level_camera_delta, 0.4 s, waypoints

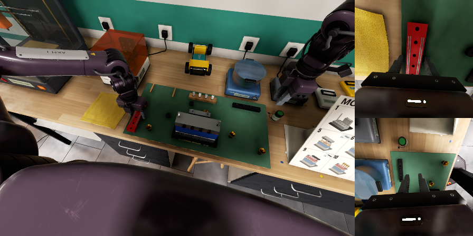R 373 414 328, 0 100 0, -12 0 -99, 24. L -190 574 360, 0 100 0, 97 0 -24, 57. Base. Camera 1359, 0 86 51, 100 0 0

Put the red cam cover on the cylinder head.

L500500500500500500472 B500500500
